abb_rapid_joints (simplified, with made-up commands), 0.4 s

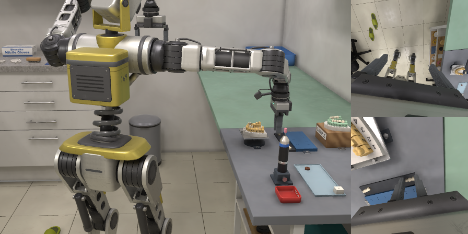R joints 80 82 -102 82 -88 68 -108, 375 -538 31, 0 0 -100, 96 29 0, 26. L joints 122 12 -96 86 121 -93 73, 403 -2 334, 0 0 -100, 0 -100 0, 110. Torso joints 416. Base. Camera -1240 -626 612, 90 29 -32, 30 -95 0
T_ROB_R: MoveAbsJ [80.2,82.3,-102.0,81.8,-88.2,68.3,-107.7], v10, fine, tool0;
T_ROB_R: g_MoveTo 25.6;
T_ROB_L: MoveAbsJ [122.3,12.3,-96.3,85.6,121.2,-93.3,72.6], v10, fine, tool0;
T_ROB_L: g_MoveTo 110.0;
Set_torso [416.1];
Set_base [0.0,0.0,0.0];

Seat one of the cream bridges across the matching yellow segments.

T_ROB_R: MoveAbsJ [83.5,82.3,-104.9,81.7,-87.7,68.8,-75.6], v40, fine, tool0;
T_ROB_R: g_MoveTo 13.6;
T_ROB_L: MoveAbsJ [122.1,12.4,-96.5,85.9,121.1,-93.0,72.7], v10, fine, tool0;
Set_torso [418.4];
Set_base [-0.1,0.1,0.0];
